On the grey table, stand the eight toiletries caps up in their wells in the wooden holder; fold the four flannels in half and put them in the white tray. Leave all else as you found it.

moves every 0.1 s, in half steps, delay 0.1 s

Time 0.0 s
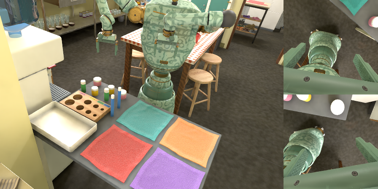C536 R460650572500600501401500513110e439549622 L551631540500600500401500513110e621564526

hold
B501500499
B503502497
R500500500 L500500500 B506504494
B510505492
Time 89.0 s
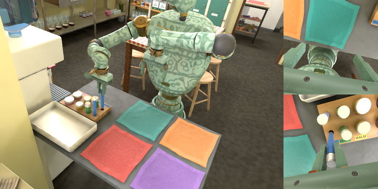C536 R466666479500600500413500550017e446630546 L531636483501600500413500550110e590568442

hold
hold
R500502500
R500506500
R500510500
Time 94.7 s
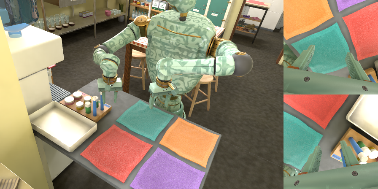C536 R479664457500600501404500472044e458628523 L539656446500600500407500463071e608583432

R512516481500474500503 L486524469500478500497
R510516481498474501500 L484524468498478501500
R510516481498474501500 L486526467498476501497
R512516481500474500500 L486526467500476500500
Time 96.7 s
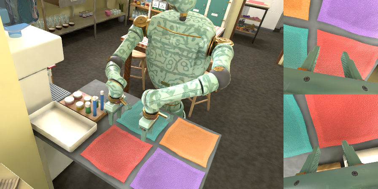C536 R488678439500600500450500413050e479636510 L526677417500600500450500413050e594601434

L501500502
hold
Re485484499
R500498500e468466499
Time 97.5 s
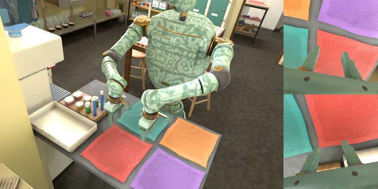C536 R488678439500600501450500413050e472628509 L526677417500600500450500413050e593601434

Re479448495
R500498500e485448495
Re489446493
R502496499498498501500e493446492
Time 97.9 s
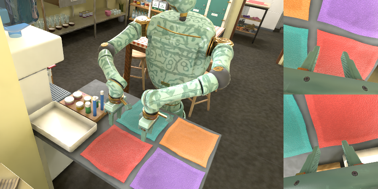C536 R488678439500600501450501414050e468617508 L526677417500600500450500413050e594601434

Re497452492
hold
hold
hold
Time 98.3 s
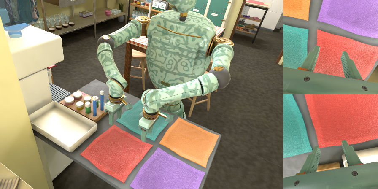C536 R488677439499600500450500413050e467608506 L526677417500600500450500413050e593601434

hold
B503499500
B507498500
R497500499 B511498500
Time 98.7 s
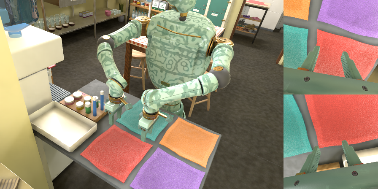C536 R487677439499600500450500413050e466608506 L526677417500600500450500413050e593601434

B514497500
B516497500
B518496500
B519496500
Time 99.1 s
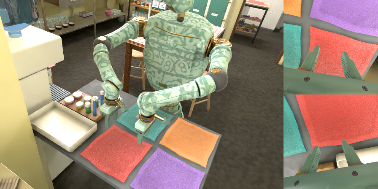C536 R484677435500600500450500413050e463608502 L522677413500600500450500413050e589601430

B519496500
B518496500
B516496500
B515497500
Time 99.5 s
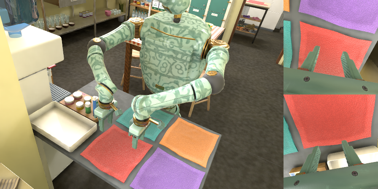C536 R477678428500600501450500413050e457608496 L516677406500600500450500413050e584601424

B512497500
B508498500
B505499500
hold
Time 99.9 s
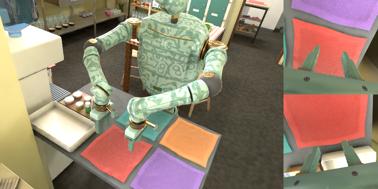C536 R474678424500600501450500413050e453608492 L513678402500600500450500413050e580601420

hold
hold
R501504502 L501504502
R501512504 L501512502
R504520505 L501520502
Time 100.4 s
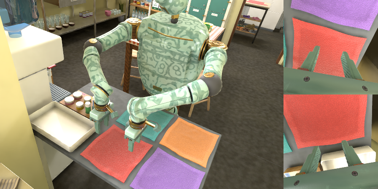C536 R474678424500600500450500413050e453608491 L513678402500600500450500413050e580601419

R505524507 L501526502
R505532507 L501532502
R505538507 L501538502
R504540505 L501540502
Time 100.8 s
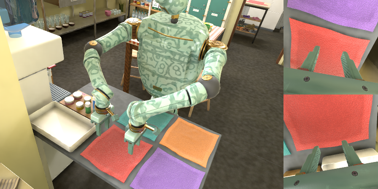C536 R475683425500600500450500413050e454611492 L513683403500600500450500413050e579605420

R504540505 L501540502
R503542503 L500542500
R501542502 L502540499
R501536502 L500534500
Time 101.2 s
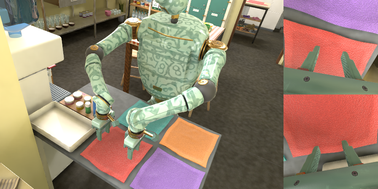C536 R475693426500600501450500413050e455617492 L513693403500600500450500413050e577610421

R501528502 L501528502
R501520502 L501520502
R500514500 L501516502
R500506500
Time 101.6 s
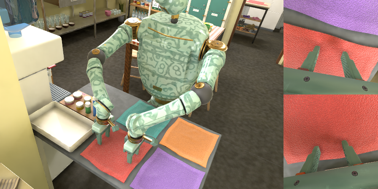C536 R475699426500600501450500413050e457621492 L513699403500600500450500413050e576615423

hold
hold
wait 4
R500500500
R500504500 L501502502
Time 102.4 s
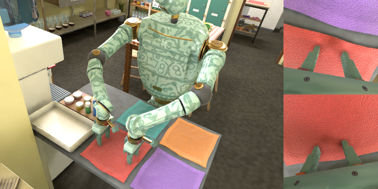C536 R475700426500600500450500413050e458621492 L513700403500600500450500413050e576615423

R501506502 L501504502
R501504502 L501506502
R501504502 L500504500
R501506502 L500506500
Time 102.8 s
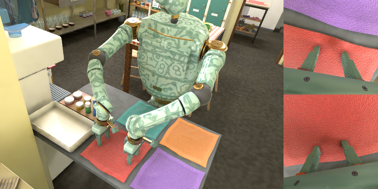C536 R475701426500600500450500413050e458622492 L513701403500600500450500413050e575616423

hold
hold
R501504502500500500492 L500506500500500500493
hold
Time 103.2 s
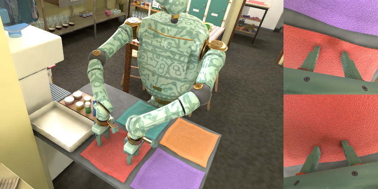C536 R475701426500600500450500413050e458622492 L513701403500600500450500413050e575616423

R501506502 L501504502
hold
R500504500500500500495 L500504500500500500494
hold
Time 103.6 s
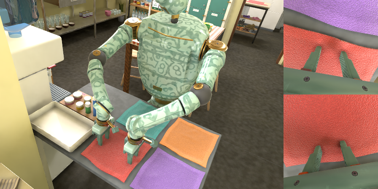C536 R475701426500600500450500413043e458622492 L513701403500600500450500413043e575616423

R500504500500500500494 L500506500500500500495
hold
R500504500500500500494 L500504500500500500493
hold
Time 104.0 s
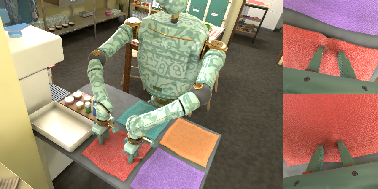C536 R476701426500600500450500413033e458622492 L513701403500600500450500413034e575616423

R498506501500500500494 L502506499500500500494
hold
R498504501500500500494 L502504499500500500494
hold
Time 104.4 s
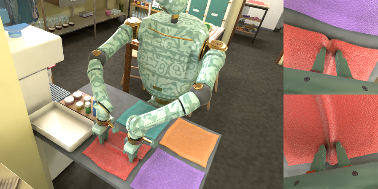C536 R476701426500600500450500413023e458622492 L513701403500600500450500413023e575616423

R498504501500500500494 L500506500498500501494
hold
R500506500500502500493 L502506499500500500494
R500506500500502500493 L502506499500500500494
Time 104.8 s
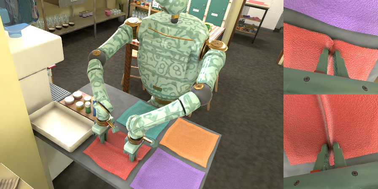C536 R476701426500600500451500413013e458622492 L513701403499600500450500413013e576616423

hold
hold
hold
R498504501500500500490
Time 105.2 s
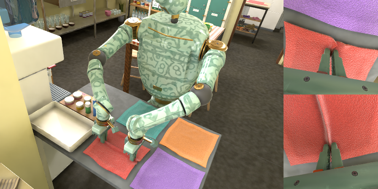C536 R475701426500600500450500414005e458622492 L513701403499600500450499413006e576616423

hold
hold
hold
R500506500
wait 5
R500504500
hold
hold
hold
R500506500
hold
hold
hold
R500504500
hold
hold
R500506500
hold
hold
hold
R500504500
hold
hold
R500506500
hold
hold
hold
R500504500
hold
hold
hold
R500506500
hold
hold
hold
hold
R500504500
hold
hold
hold
R500506500
hold
hold
hold
R500498500 L499500498
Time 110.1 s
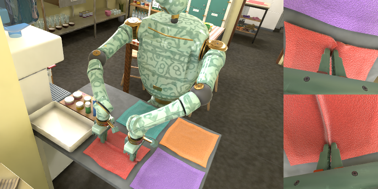C536 R475701426500600500450500414004e458622492 L513701403499600500450499413006e576616423

R498490501 L500492500
R498480501 L502480499499502498490
R500468500 L502470499
R500460500 L503460501
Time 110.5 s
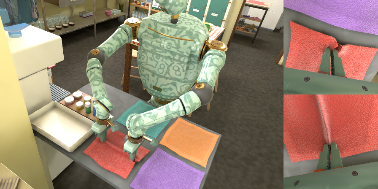C536 R475698426500600500450500413004e457621492 L513698403500600500450500414004e576615422

R497454499501498502500 L503454501
R499452498 L500450500502500499500
R499450498 L500452500
R496452495502500499500 L499452496
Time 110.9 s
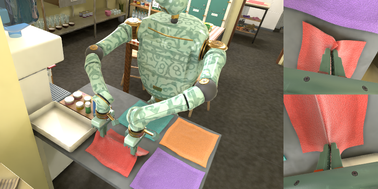C536 R475689425500600500451500413004e454616492 L513689403500600500450500413004e578608421

R494454489 L495454491
R491458482 L490458484
R487460477 L488460479
R485464476 L486464473
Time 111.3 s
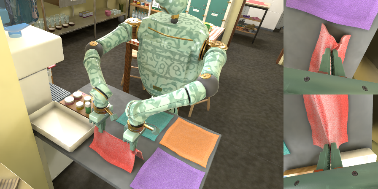C536 R474680423500600500450500413004e455611491 L511680401500600500450500414004e578603420

R483466472 L483466472
R484472474 L484472474
R486480480 L487480477
R489484483 L491484482
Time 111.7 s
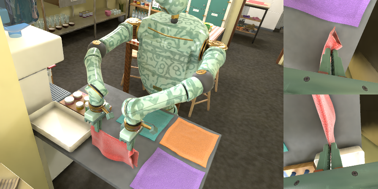C536 R470673417500600501451501413004e459608488 L508673394500600501450501414004e573600422

R493488488 L494488489
L498492494
hold
hold
